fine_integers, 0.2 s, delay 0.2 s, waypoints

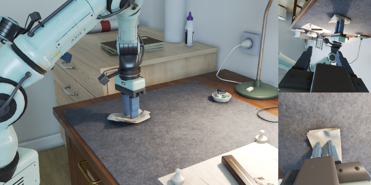R 360 -313 20, 0 0 -100, -56 -83 0, 22. L 320 -100 194, -19 -91 -38, 98 -21 0, 70. Camera -534 -608 464, 89 26 -37, 27 -96 -3
35979,-31326,2004,29998,-9196,-51,2194,31978,-9978,19442,16684,13541,-11208,6955

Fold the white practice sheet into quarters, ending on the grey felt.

38343,-32906,2191,30027,-9186,-33,883,31968,-9944,19477,16602,13489,-11265,6955
